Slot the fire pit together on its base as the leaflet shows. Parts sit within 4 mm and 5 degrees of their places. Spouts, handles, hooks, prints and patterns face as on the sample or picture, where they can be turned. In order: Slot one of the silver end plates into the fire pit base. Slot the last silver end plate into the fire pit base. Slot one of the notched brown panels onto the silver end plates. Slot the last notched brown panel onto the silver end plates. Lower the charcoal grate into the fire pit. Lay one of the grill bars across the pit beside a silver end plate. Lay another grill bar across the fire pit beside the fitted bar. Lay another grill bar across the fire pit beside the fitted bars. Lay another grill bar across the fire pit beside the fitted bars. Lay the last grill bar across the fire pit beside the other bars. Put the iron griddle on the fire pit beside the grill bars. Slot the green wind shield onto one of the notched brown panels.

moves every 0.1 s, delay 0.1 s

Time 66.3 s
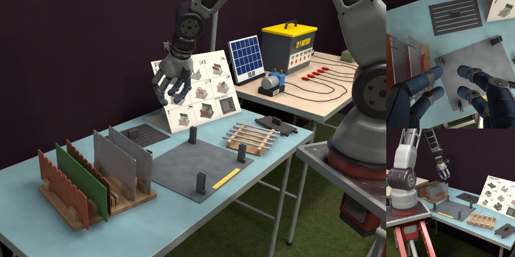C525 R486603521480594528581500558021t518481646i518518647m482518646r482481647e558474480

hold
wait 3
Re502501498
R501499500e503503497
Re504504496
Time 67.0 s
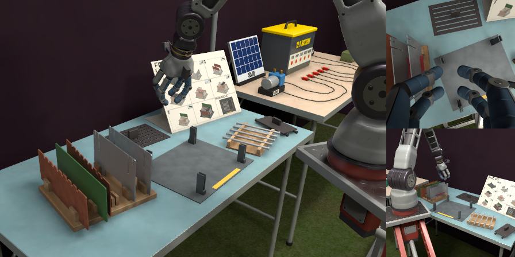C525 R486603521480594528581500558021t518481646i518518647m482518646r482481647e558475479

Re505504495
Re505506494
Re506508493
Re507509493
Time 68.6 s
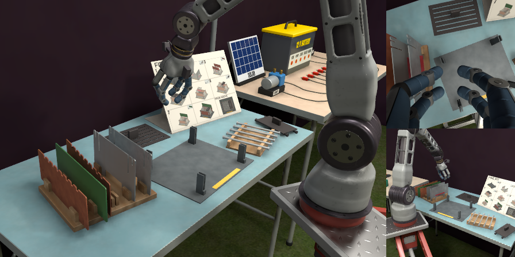C525 R486603521480594528581500558021t518481646i518518647m482518646r482481647e570494465

Re507519491
Re507519492
Re507519492
Re507519492
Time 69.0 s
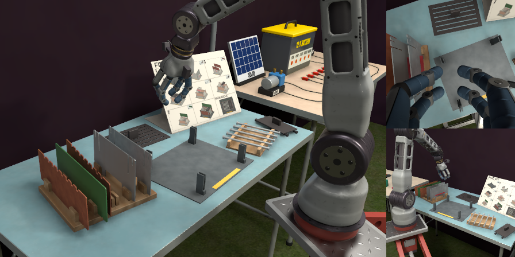C525 R486603522480594528581500558021t518481646i518518647m482518646r482481647e573502462

Re506520493
Re505518494
R500500500e504515495
Re503512496
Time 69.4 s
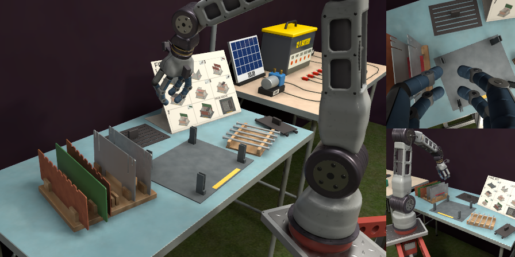C525 R486603521480594528581500558021t518481646i518518647m482518646r482481647e575509459

R500501500e502510497
Re502508498
hold
R500501500
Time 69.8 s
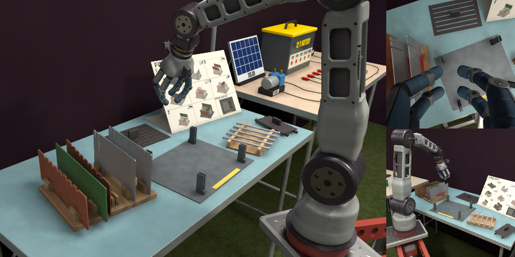C525 R486603521480594528581500558021t518481646i518518647m482518646r482481647e576513458

hold
hold
hold
R494499496
R487499491500499500500
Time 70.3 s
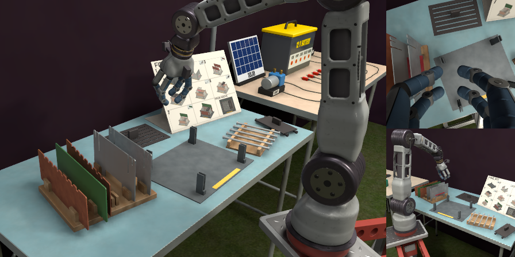C525 R486603521480594528581500558021t518481646i518518647m482518646r482481647e575513458

R475507483500498500500
R465516477500497500500
R458524473500497500500
R457526471500496500500
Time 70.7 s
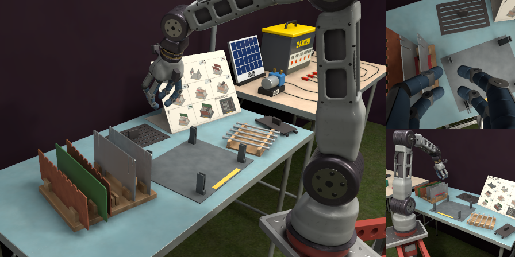C525 R475607514480594528580500560021t518481646i518518647m482518646r482481647e566514460

R457527472500496500500
R459527473500497500500
R462526475500497500500
R467525477500497500500
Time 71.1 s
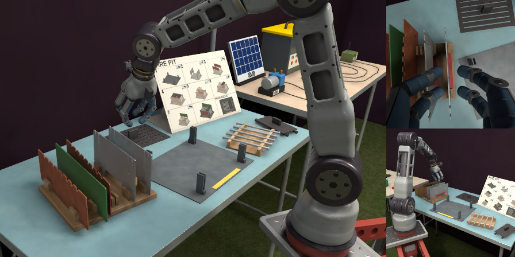C525 R458617504479594527577499564021t518481646i518518647m482518646r482481647e551519461

R477522484
R487517491499499501500
R495510497
hold
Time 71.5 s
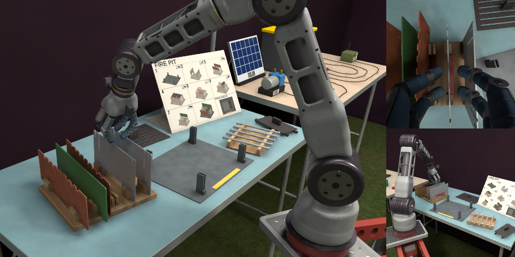C525 R449626498478594526575500566021t518481646i518518647m482518646r482481647e544522462

R500501500
hold
hold
R500505500t500503500i500496500m500497500r500503500
R500511500t500505500i500495500m500496500r500505500
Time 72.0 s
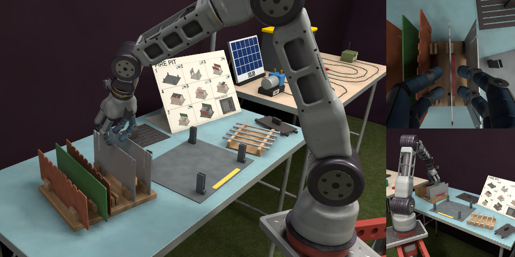C525 R449627498478594526575500566020t518482646i518518647m482518646r482482647e544522462

R500515501501500500500m500496500
R500515501t500503499i500494498m500495498r500506498
R499515500t500509496i500485494m500485494r500515494
R500515500t500501500i500499500m500499500r500501500
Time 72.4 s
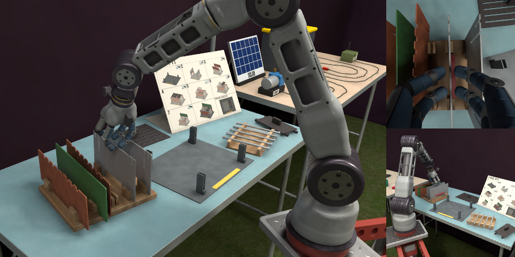C525 R449633498478594527575499566004t518489645i518509645m482510644r482491644e541524462

R500514500t500503499i500495498m500496499r500505498
R500513500t500496502i500509503m500506503r500494503
R500508500i500508503r500494503
Ri500508503m500504502r500493503
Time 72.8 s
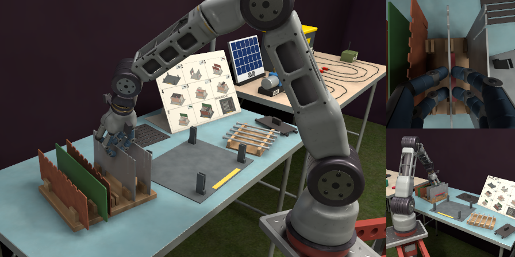C525 R449637498478594526575499566009t518488646i518512646m482512646r482488646e539525463

Ri500502501r500498501
Ri500499499r500501499
Ri500498499
Rt500503500i500495500m500497500r500505499
Rt500504500m500495500r500505500
Rt500504500i500495500m500495500r500505500
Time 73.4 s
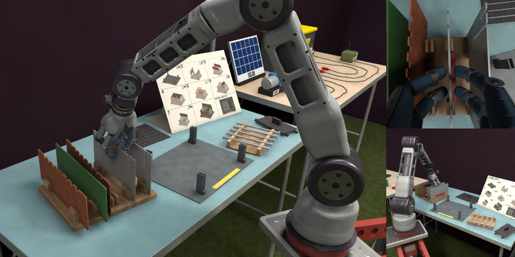C525 R449637498478594526575499566006t518489646i518511647m482511647r482489647e539525463

Rt500504500i500494500m500495500r500505500
Rt500504500i500494500m500495500r500505500
Rt500501500i500499499m500499499r500501499
Rt500510495i500483491m500483491r500517491
Rt500521487i500468479m500468479r500532479
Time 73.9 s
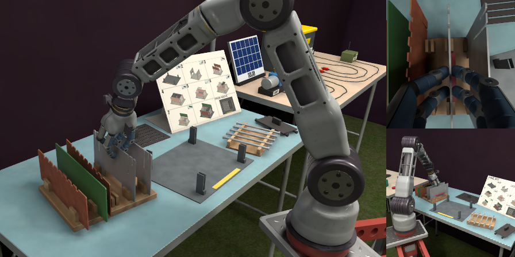C525 R449637498478594526575499566000t518492647i518508647m482508647r482492647e539525463

Rt500528481i500460470m500460470r500540470
hold
hold
Rt500526483
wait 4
R500498500
hold
hold
R500493500
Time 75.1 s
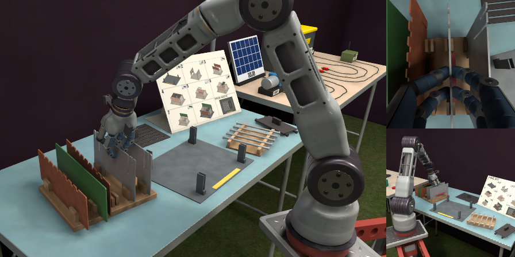C525 R449637498478594526575499566000t518494645i518506646m482506646r482494646e539525463

R500487500
R500475500
R500465499
R500453499
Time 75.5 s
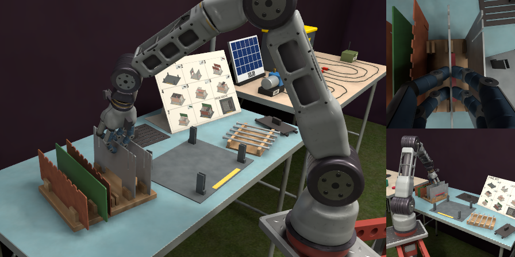C525 R449630498478594526575499566000t518494645i518506646m482506646r482494646e542523462

R501451499
R503450501500499500500
R506452502
R514453505500498500500
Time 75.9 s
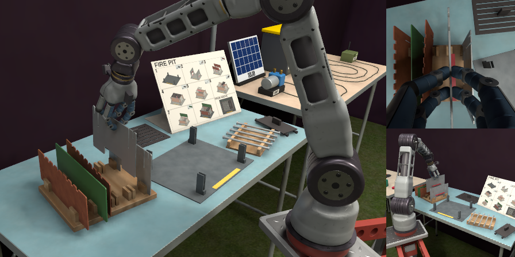C525 R450611499478594526575499566000t518494645i518506646m482506646r482494646e550519460

R522455507500497500500
R533463512500495500500
R541474514500493500500
R547490517500493500500
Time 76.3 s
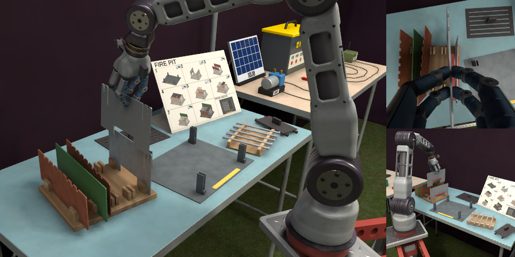C525 R462597502476594524570500571000t518494645i518506646m482506646r482494646e564515458

R548504517500493500500
R545520516500493500500
R541528514500493500500
R535533513500495500500
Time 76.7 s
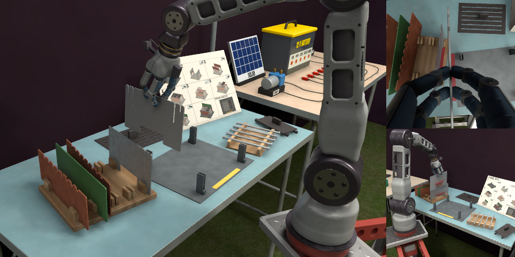C525 R480603508473594522563500578000t518494645i518506646m482506646r482494646e577512456

R532533511500496500500
R526530509500496500500
R522526507
R513519505501498499500
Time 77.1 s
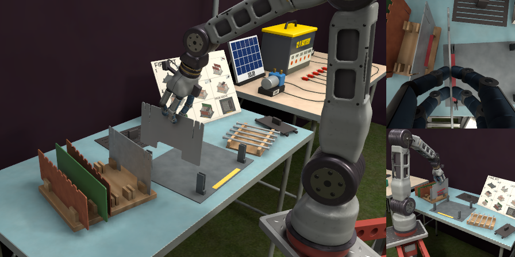C525 R491616512472594520558500581000t518494645i518506646m482506646r482494646e580512456

R507513502
hold
R501500500
hold
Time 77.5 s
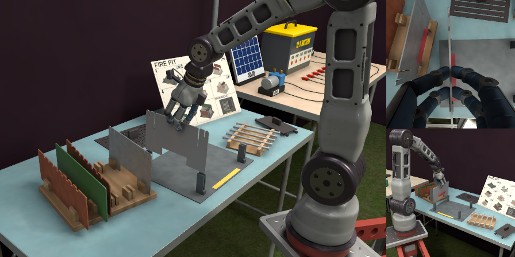C525 R493620512472594521558499582000t518494645i518506646m482506646r482494646e579512456

hold
hold
hold
hold
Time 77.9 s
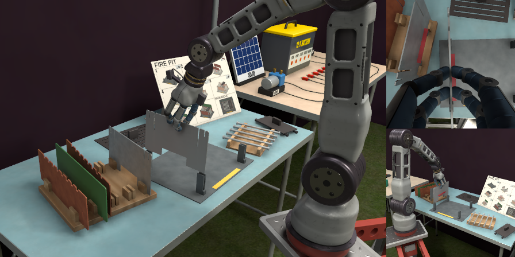C525 R493620512472594520558499582000t518494645i518506646m482506646r482494646e579512457

R500498499502500500500
hold
R501499499502501500500
R501499499502501500500
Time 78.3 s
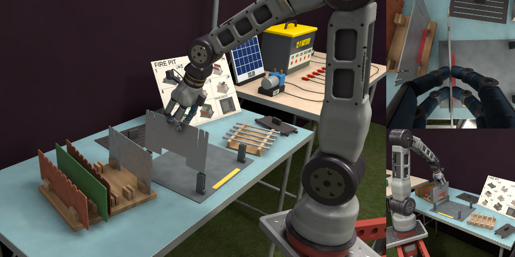C525 R493620512473593523558497581000t518494645i518506646m482506646r482494646e579512456

hold
hold
hold
R500500500
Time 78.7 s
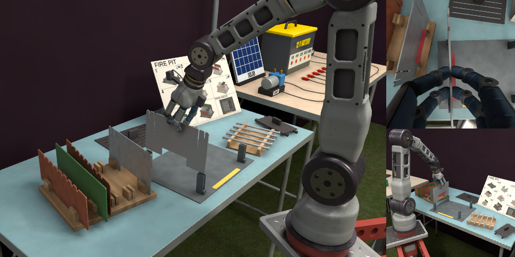C525 R493621512473593524558496581000t518494645i518506646m482506646r482494646e579512456

R500502501
R501505501
R501505500
R501505499
